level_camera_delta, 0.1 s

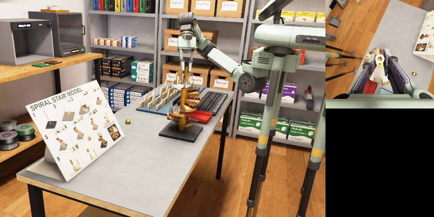R 122 270 1314, 1 86 -50, -100 0 -2, 19. Base. Camera 604, 1 34 94, 100 -4 0

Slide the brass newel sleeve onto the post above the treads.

R499512511500500500481 B500500500
